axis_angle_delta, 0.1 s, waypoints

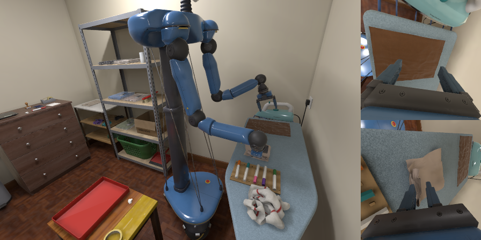R 492 -139 917, 0 65 -76, 0 76 65, 28. L 500 323 1014, 33 0 -94, 94 0 33, 94. Base. Camera 526 -964 1476, -48 78 -41, 86 50 -8

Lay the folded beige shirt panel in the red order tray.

right position: -0.1 -0.4 2.2; rotation: -1.00 0.00 0.00 8.1; gripper: 3.4
left position: 0.0 0.0 0.0; rotation: 0.06 0.83 -0.55 0.8
base: 0.0 0.0 0.0
